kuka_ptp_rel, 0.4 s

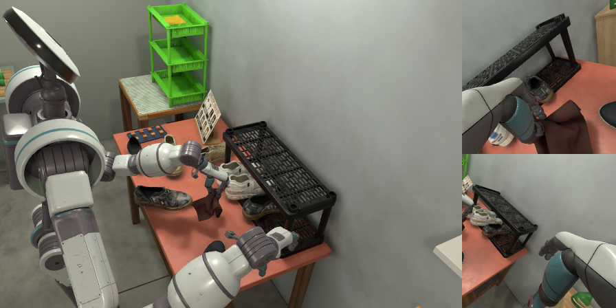R joints 3 53 32 110 75 -76 -19, 536 -573 389, 17 7 -98, 93 33 18, 108, tips 21 -6 153, 30 122 155, 6 122 154. L joints 28 12 -35 109 7 -83 25, 609 -25 166, 0 0 -100, -97 25 0, 1, tips 18 -39 153, 32 -60 154, 6 -60 154. Torso joints 562. Base. Camera -20 -1189 1399, 40 69 -61, 88 -46 7

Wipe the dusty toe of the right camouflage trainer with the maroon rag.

R: PTP_REL {A1 -0.01, A2 0.01, A3 0.00, A4 0.08, A5 -0.03, A6 -0.01, A7 0.07}
R: GRIP(108.4)
L: PTP_REL {A1 -0.31, A2 1.20, A3 0.21, A4 0.70, A5 1.89, A6 0.80, A7 -1.58}
L: GRIP(0.0)
